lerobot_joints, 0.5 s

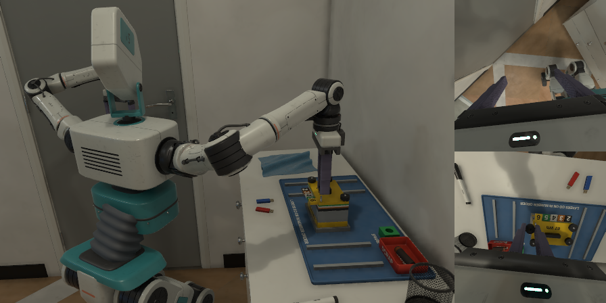R joints 57 132 -46 96 -67 105 -142, 147 -618 153, 0 0 -100, 88 47 0, 23. L joints -12 117 39 114 -55 100 -141, 334 338 158, 0 0 -100, 0 -100 0, 128. Torso joints 203. Base. Camera -716 -867 610, 79 50 -37, 52 -85 -6
{"right_j1.pos": 57.5, "right_j2.pos": 131.6, "right_j3.pos": -45.6, "right_j4.pos": 95.8, "right_j5.pos": -66.6, "right_j6.pos": 105.4, "right_j7.pos": -142.3, "right_grip.pos": 18, "left_j1.pos": -11.9, "left_j2.pos": 117.2, "left_j3.pos": 38.9, "left_j4.pos": 114.1, "left_j5.pos": -55.0, "left_j6.pos": 99.8, "left_j7.pos": -140.5, "left_grip.pos": 100, "t1.pos": 203.2, "forward.pos": 0.0, "left.pos": 0.0, "turn_left.pos": 0.0}

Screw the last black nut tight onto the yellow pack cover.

{"right_j1.pos": 58.7, "right_j2.pos": 129.6, "right_j3.pos": -46.7, "right_j4.pos": 98.5, "right_j5.pos": -67.4, "right_j6.pos": 104.2, "right_j7.pos": -162.1, "right_grip.pos": 14, "left_j1.pos": -12.0, "left_j2.pos": 117.1, "left_j3.pos": 38.9, "left_j4.pos": 114.2, "left_j5.pos": -55.1, "left_j6.pos": 99.7, "left_j7.pos": -140.5, "left_grip.pos": 100, "t1.pos": 203.8, "forward.pos": -0.2, "left.pos": 0.0, "turn_left.pos": 0.0}
